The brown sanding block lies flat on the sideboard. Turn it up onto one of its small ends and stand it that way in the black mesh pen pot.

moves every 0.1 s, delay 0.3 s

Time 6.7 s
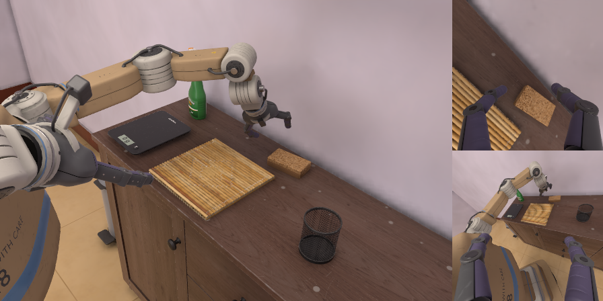C535 R459580365513554583586536464126t500426646i500574647e449573261 L534657503536579550591459500078t500549646i500455647e459601479

L497497497486491494500e496495504
L498498497485491494500
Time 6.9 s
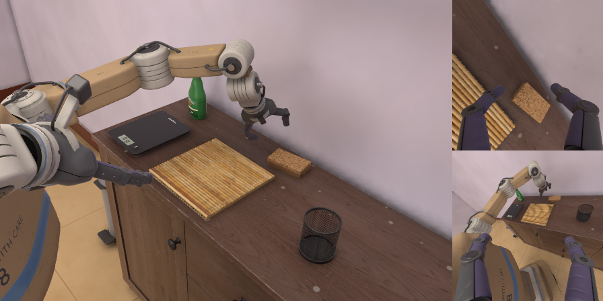C535 R459580365513554583586536464126t500426646i500574647e449573261 L533656502537581546588453512079t500548646i500453647e457600480

L498498498485491495500e498495502
L498499499485491497500
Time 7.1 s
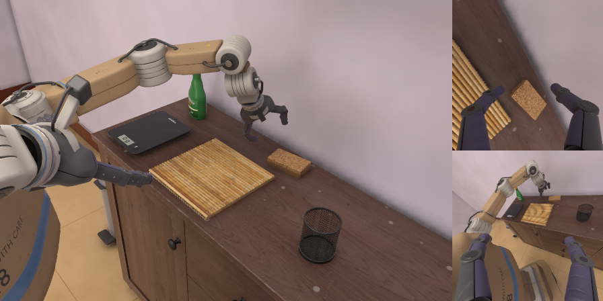C535 R459579365513554583586536464126t500426646i500574647e449573261 L533656501538583541584451523079t500548646i500452646e456599482

L499499498485492497500e500496499
L499499498484492498500
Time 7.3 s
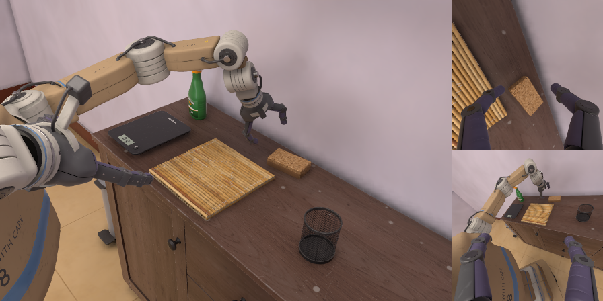C535 R459579365513554583586536464126t500426646i500574647e449573261 L533656500539586534580451534079t500548646i500452646e454598483

L499499500484492499500
L499502499485492500500
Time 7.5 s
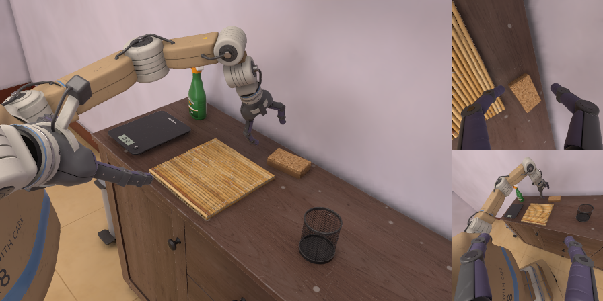C535 R459579365513554583586536464126t500426646i500574647e449573261 L533656500538589526576454545079t500548646i500452646e454597484

L499502499485492501500
L499503498486493502500e522496472
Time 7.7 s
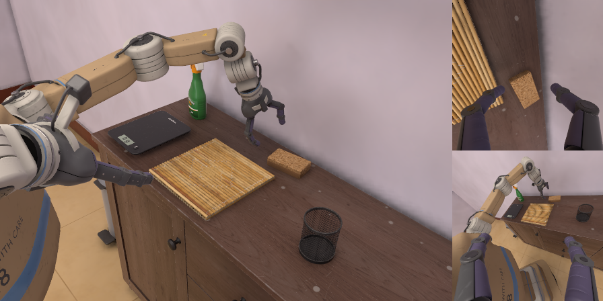C535 R459579365513554583586536464126t500426646i500574647e449573261 L533656500538591518573459555079t500548646i500452646e454596484

L500501499488493501500e522499468
L501497501490493500500
